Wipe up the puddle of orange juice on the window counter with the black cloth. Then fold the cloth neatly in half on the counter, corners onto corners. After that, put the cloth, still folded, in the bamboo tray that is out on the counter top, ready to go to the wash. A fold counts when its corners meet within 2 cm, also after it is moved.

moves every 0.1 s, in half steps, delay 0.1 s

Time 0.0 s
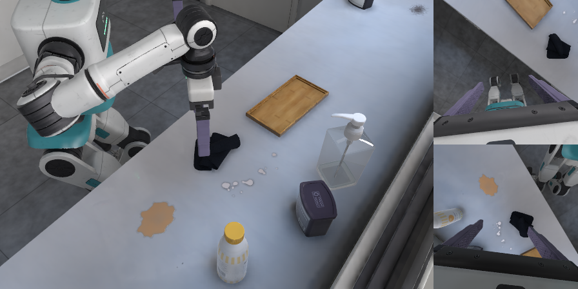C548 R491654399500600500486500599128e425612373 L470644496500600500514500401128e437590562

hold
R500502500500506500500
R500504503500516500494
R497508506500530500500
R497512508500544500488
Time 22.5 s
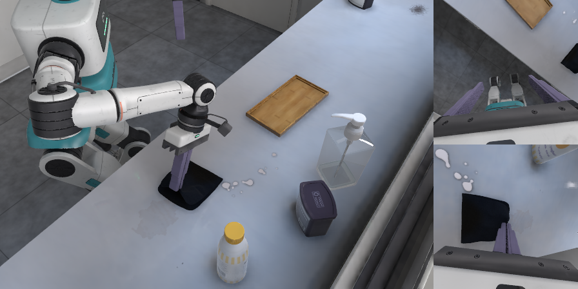C548 R473694386476590464451457424002e427615372 L470644496500600500514500401128e437590562

R497504497
R500500500
hold
R500500500500500500529
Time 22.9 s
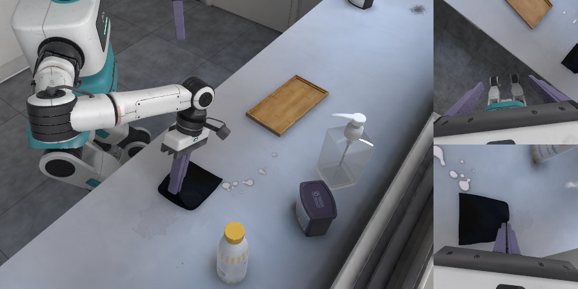C548 R473695385476590464451457424002e427616371 L470644496500600500514500401128e437590562

R500500500
hold
hold
hold
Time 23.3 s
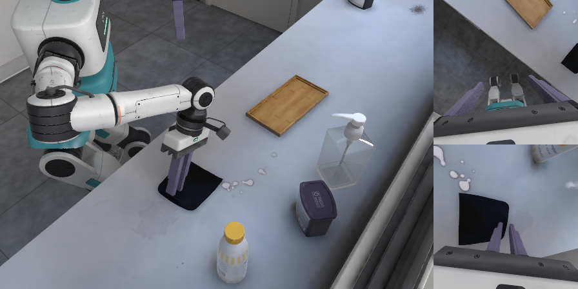C548 R473695385476590464451457424029e427616371 L470644496500600500514500401128e437590562

hold
R500498500
R501484501506500497500
R504468504510500493500
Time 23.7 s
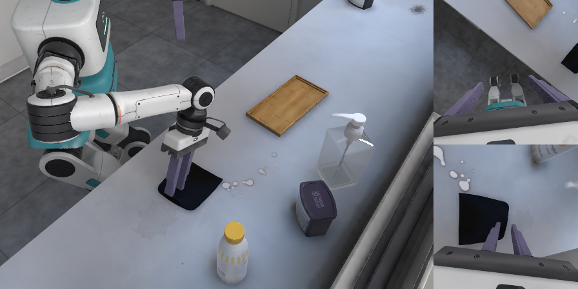C548 R473694385476590464451457424031e427616371 L470644496500600500514500401128e437590562

R504464507511500492500
R503470506510500493500e476496493
R503482503507500496500e484490498
hold
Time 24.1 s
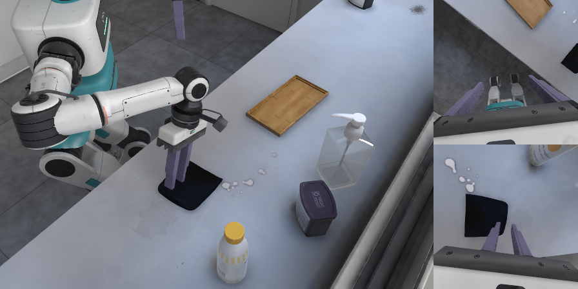C548 R474687386482594472449466421031e421617369 L470644496500600500514500401128e437590562

hold
hold
hold
R500500497
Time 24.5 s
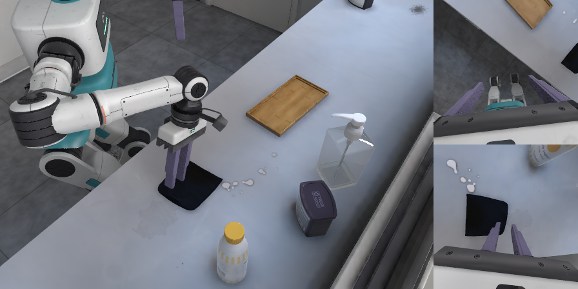C548 R474687386482594472449467421031e420616369 L470644496500600500514500401128e437590562

R499500496500502497500
R496500493501504496500
R494500489501504496500e482514490
R494502489503504494500e476518487
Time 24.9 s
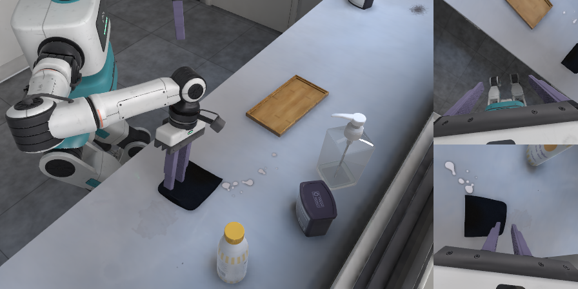C548 R473687385483595473447469421031e419618368 L470644496500600500514500401128e437590562

R494502491503506492500e477526486
R494504491504506490500e476534484
R497508497506506492500
R503510503507504490500
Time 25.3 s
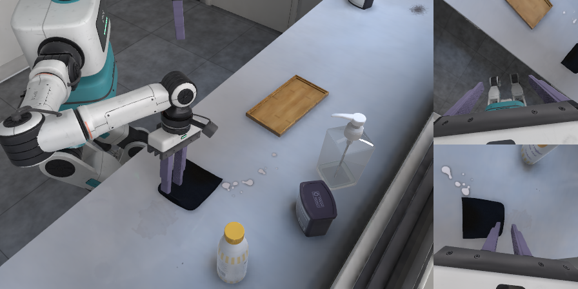C548 R472688383489597477442475423031e413624365 L470644496500600500514500401128e437590562

R506510509506502489500
R511508517506500489500e497550491
R517508523506498489500e506552494
R521506527506496489500e510550499
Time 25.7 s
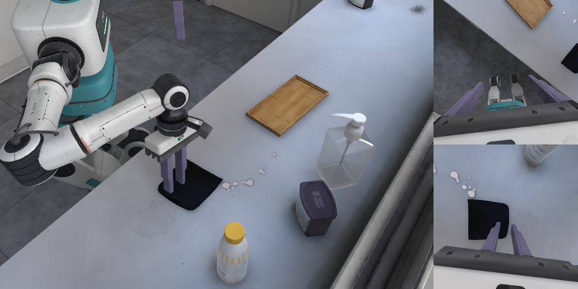C548 R474690386497598482439484422031e411635362 L470644496500600500514500401128e437590562

R524502533506494489500e514546500
R524498533504494487500e520540503
R527496533503494489500e524534504
R524494533501494490500e524524504
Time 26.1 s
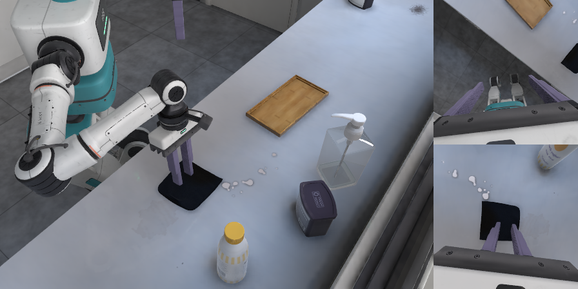C548 R479690393507599486441493419031e415645362 L470644496500600500514500401128e437590562

R521492527501494493500e523518506
R517492520501496493500
R511494514
R506498509500498497500
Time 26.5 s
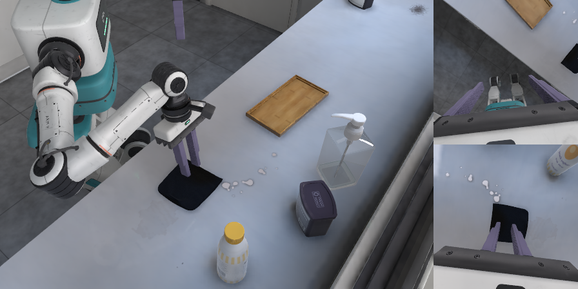C548 R484688398513598487444497417031e420650364 L470644496500600500514500401128e437590562

R501500501
hold
hold
R507506510503500506500e523514509
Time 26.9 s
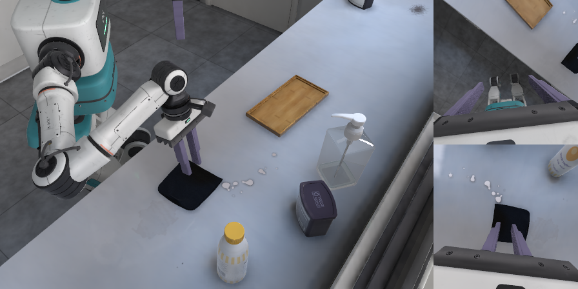C548 R484688399514598487445497417031e420651364 L470644496500600500514500401128e437590562

R517516523506500511500e548526520
R527522533507500518500e558522524
R528524537507502521500e561504527
R524522533506502517500e549496524
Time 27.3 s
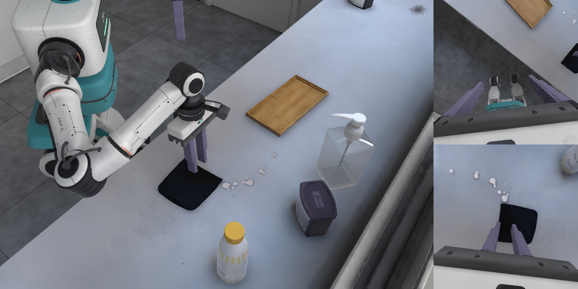C548 R488692404503600492445495417031e429655368 L470644496500600500514500401128e437590562

R517516523503500511500e535496519
R508508511
R504502504501500501500
hold
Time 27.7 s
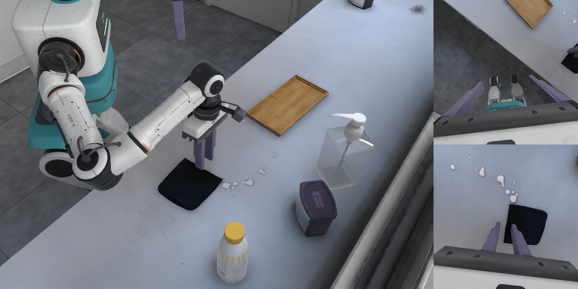C548 R491695408495600493445492417031e437654372 L471644496500600500514500401128e437590562

R500500500
hold
R499504499
R499508499e490492493
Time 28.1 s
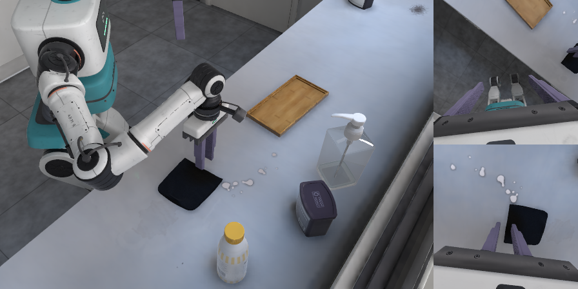C548 R491695408495600494445492417031e437654372 L470644496500600500514500401128e437590562

R499510499e490490493
R500508500500500497500e492492494
R499510501
R500508500
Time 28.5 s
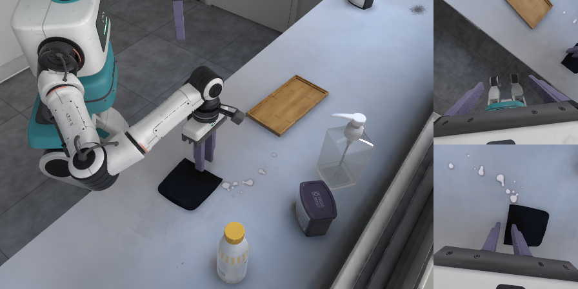C548 R491697408496600494445493417031e436653371 L470644496500600500514500401128e437590562

R499508499
R499510499
R500510500
R500508500
